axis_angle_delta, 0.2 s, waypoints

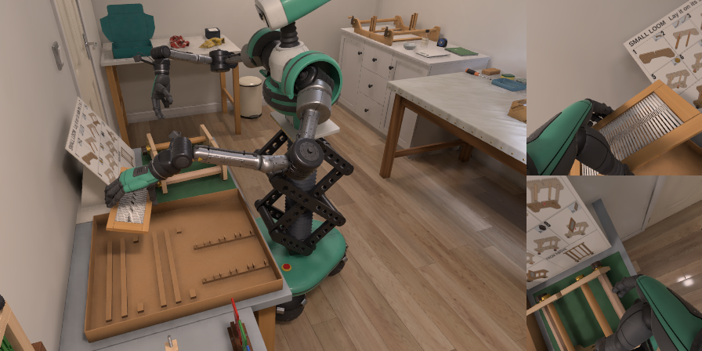R 498 -163 190, -21 83 -52, 45 -39 -80, 80, tips 15 0 125, 24 95 125, 6 96 125, -10 40 66, -21 39 60. L 646 377 156, 23 -20 -95, -95 14 -26, 96, tips 14 11 123, 21 -103 125, 4 -101 126, -13 -102 122, -28 -97 106. Base. Camera 565 1252 750, -27 -80 -54, -95 32 0

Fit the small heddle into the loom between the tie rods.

right position: -0.1 0.4 2.4; rotation: -0.02 -0.52 0.85 10.0; gripper: 7.3; thumb: 0.0 0.3 0.0; index: 0.0 -0.5 0.0; middle: 0.0 -0.5 0.0; ring: 0.0 0.0 0.0; little: 0.0 -0.1 0.0
left position: -2.3 -1.0 3.1; rotation: -0.60 -0.57 -0.56 8.9; gripper: 8.3; thumb: -0.1 -2.6 0.4; index: -0.1 1.3 0.3; middle: 0.0 1.1 0.1; ring: 0.0 0.4 0.1; little: 0.0 0.0 0.0
base: 0.0 0.0 0.0
